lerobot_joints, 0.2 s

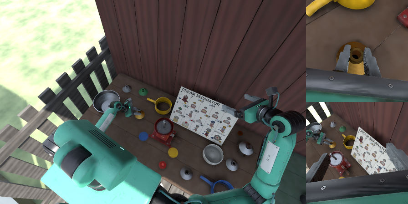R joints 52 44 -4 111 -90 96 -10, 571 -290 602, 45 68 -57, 83 -56 0, 110. L joints -1 14 3 95 -126 66 -59, 556 252 44, 48 -56 -67, -76 -65 0, 26. Torso joints 726. Base. Camera 66 -189 1227, 45 28 -85, 51 -86 -2
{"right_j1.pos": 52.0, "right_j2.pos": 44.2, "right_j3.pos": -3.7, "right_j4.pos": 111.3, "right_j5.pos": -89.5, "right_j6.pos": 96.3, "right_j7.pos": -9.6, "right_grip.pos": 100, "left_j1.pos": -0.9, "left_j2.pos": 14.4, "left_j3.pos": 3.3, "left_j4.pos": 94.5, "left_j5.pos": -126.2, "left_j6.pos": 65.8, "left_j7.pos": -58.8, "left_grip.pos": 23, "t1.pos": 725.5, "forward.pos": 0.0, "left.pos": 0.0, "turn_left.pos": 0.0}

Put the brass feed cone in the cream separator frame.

{"right_j1.pos": 46.8, "right_j2.pos": 45.2, "right_j3.pos": -1.4, "right_j4.pos": 114.5, "right_j5.pos": -89.6, "right_j6.pos": 94.7, "right_j7.pos": -9.9, "right_grip.pos": 95, "left_j1.pos": -0.9, "left_j2.pos": 15.1, "left_j3.pos": 3.3, "left_j4.pos": 98.2, "left_j5.pos": -126.5, "left_j6.pos": 68.2, "left_j7.pos": -56.0, "left_grip.pos": 0, "t1.pos": 725.9, "forward.pos": 0.0, "left.pos": -0.2, "turn_left.pos": 0.0}
